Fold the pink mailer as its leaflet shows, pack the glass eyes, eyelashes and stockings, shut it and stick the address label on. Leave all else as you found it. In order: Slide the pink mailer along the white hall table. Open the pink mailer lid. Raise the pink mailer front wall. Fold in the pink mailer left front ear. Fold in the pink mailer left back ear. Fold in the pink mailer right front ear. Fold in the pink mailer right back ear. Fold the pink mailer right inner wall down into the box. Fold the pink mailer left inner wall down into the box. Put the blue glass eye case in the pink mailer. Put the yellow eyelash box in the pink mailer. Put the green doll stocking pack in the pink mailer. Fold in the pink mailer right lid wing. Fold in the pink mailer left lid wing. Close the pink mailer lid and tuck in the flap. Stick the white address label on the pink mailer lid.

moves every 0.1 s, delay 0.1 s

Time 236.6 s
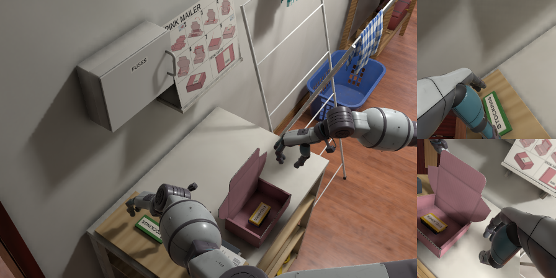C546 R572793512490599496409493540035t521530653i530586654m506586654e713768514 L453807456497600496582500442119t521514652i530372654m506370655e520711344

hold
hold
hold
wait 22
Li500493498m500491499
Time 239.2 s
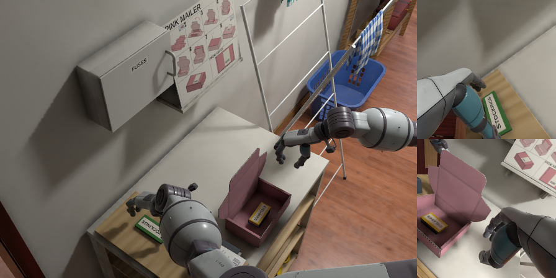C546 R572793512490599496409493540035t521530653i530586654m506586654e713768514 L453808456497600496582500442119t521514652i530372654m506370655e520711344

Lt500504498i501492497m500490498
Li501491496m500491498
hold
Lt499500500i500497499
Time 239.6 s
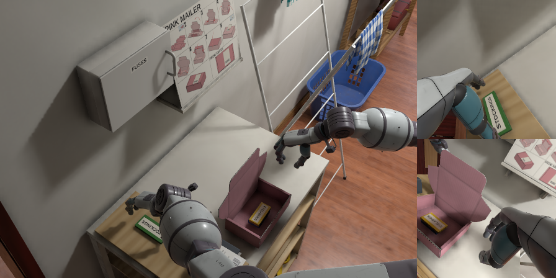C546 R572793512490599496409493540035t521530653i530586654m506586654e713768514 L453808456497600496582500442119t521517650i531363651m506360653e520711344

Lt500499501i500499500
Lt500498501
Lt501500500
Lt500502499
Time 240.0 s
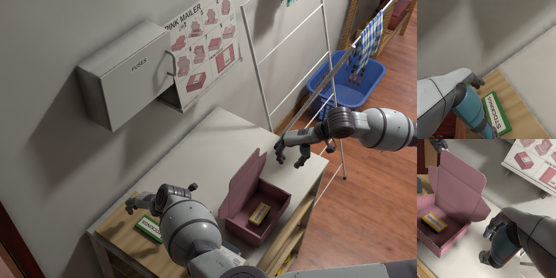C546 R572793512490599496409493540035t521530653i530586654m506586654e713768514 L453808456497600496582500442119t521517651i531361650m506359653e520711344

Lt500501500
hold
hold
L500509500t500501500
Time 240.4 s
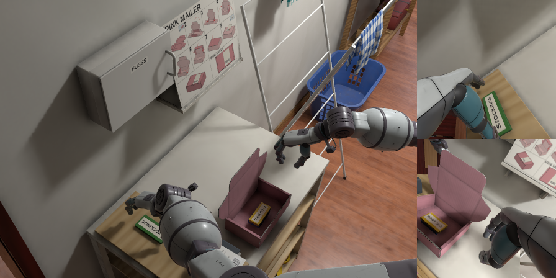C546 R572793512490599496409493540035t521530653i530586654m506586654e713768514 L453808456497600496582500442119t521518650i531361650m506359653e520711344

L500518501
L501522501
L500520500
L499517500
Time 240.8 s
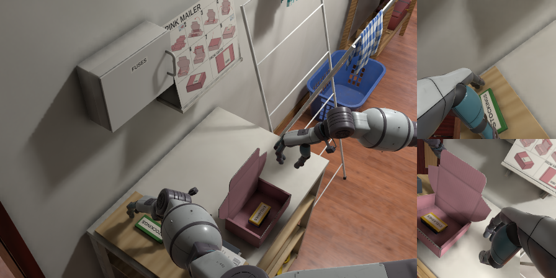C546 R572793512490599496409493540035t521530653i530586654m506586654e713768514 L453815456497600495582499442119t521519650i531361650m506359653e521714346

L500514500
L501507500
L501505499m501500501
hold
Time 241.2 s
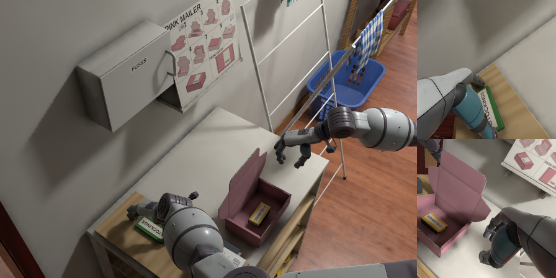C546 R572793512490599496409493540035t521530653i530586654m506586654e713768514 L453819456496600496582501442119t521519650i531361650m505358652e522717347

Lt500498501m502503503
Lt500489503i499511504m500513501
Lt500485503i499514505m500516501
Lt500483503i499515504m500520501
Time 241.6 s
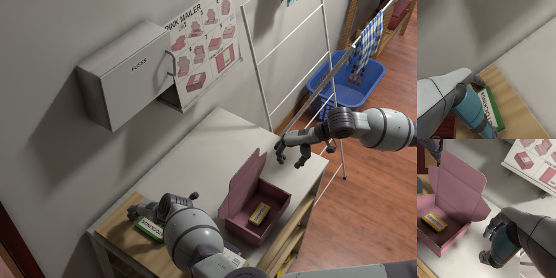C546 R572793512490599496409493540035t521530653i530586654m506586654e713768514 L453819456496600496582502442119t521516651i531368652m506361653e522718347

Lt501488502i499512501m500518502
Lt501494502i500501501m501516502
Lm501515502
Lt501493502i500504501m501503501
